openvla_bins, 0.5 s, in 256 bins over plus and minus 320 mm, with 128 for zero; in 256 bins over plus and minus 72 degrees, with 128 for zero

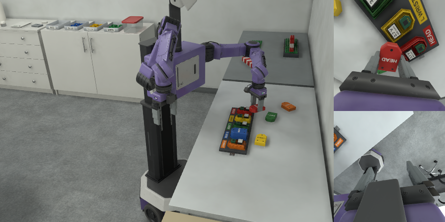R -6 23 1429, 5 87 48, -67 39 -63, 94. L 503 -23 1888, 5 88 47, -39 -42 82, 51. Base. Camera 1778, -5 -87 -48

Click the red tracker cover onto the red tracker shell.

128 128 128 128 128 128 255 113 121 146 131 175 154 112 128 128 128
